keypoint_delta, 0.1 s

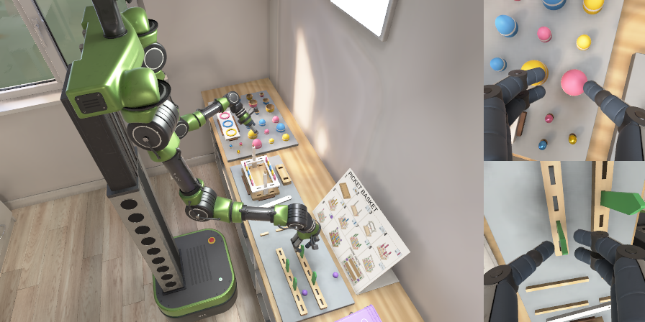R 172 1190 663, -12 99 -4, -96 -13 -26, 22, tips 0 -20 145, 12 19 147, -12 19 146. L -7 1166 1394, 39 88 29, 40 13 -91, 43, tips 0 31 145, 12 -30 146, -12 -29 146. Base. Camera 2070, -5 71 70, 100 7 0

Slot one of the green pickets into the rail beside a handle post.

R499502500497499499505500501t500500500i500500500m500500500 L499500500502500496499499504t500500500i500500500m500500500 B500500500
